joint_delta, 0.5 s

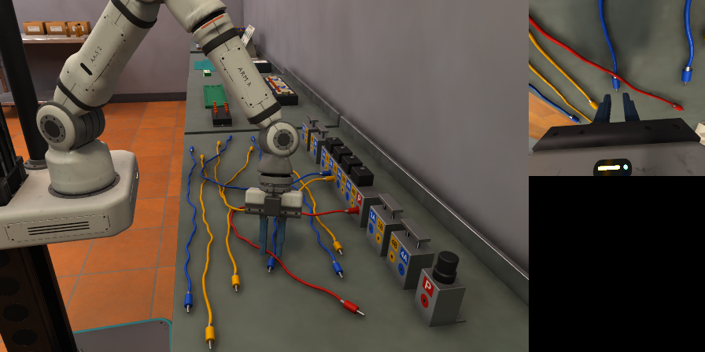R joints 30 36 111 -36 36 110, 462 -320 901, -13 -32 -94, 94 -35 -1, 21. Torso joints 527. Base. Camera 303 -938 1377, 20 88 -44, 98 -22 1

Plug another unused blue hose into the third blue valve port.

R509540498463467535500 B500500500
